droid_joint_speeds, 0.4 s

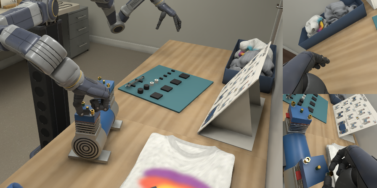R joints 72 88 -82 48 120 -90 -82, 480 -499 977, 0 0 -100, 50 86 0, 5, tips 19 33 107, 19 61 108, 6 45 70, -10 42 62, -21 41 56. L joints 92 47 -51 116 50 -98 5, 374 447 975, 0 0 -100, -97 -26 0, 96, tips 15 12 123, 21 -106 124, 4 -106 125, -13 -107 122, -28 -104 102. Torso joints 552. Base. Camera 857 -1070 1425, -33 81 -49, 91 40 5

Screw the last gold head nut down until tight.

[0.00, 0.00, 0.00, 0.00, 0.00, 0.00, 0.00, 1.00, -0.019, 0.009, 0.002, 0.015, -0.013, 0.002, 0.000, 0.000, 0.000, 0.000, 0.000, 0.000, 0.000, 0.000, 0.000, 0.00, 0.00, 0.00, 0.00, 0.00, 0.00, 0.00, 0.00, 0.000, 0.000, 0.000, 0.000, 0.000, 0.000, 0.000, 0.000, 0.000, 0.000, 0.000, 0.000, 0.000, 0.000, 0.000, 0.000, 0.000, 0.000, 0.000]
